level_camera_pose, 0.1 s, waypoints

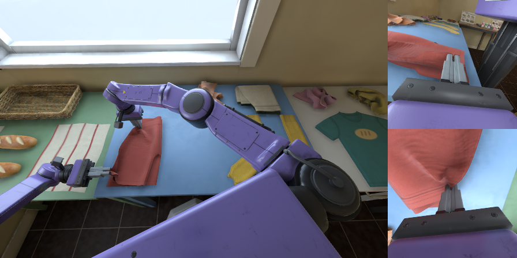R -271 586 398, 5 100 1, -100 5 -5, 3. L -331 557 161, 100 4 6, 6 0 -100, 3. Base. Head -24 57. Camera 1433, 0 84 54, 100 0 0
R432647349505600501400505495003 L417639290600504506506500400003 B500500500 E500500

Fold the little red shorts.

R432648349506600501400506495000 L417639290600504506506500400000 B501500500 E501500
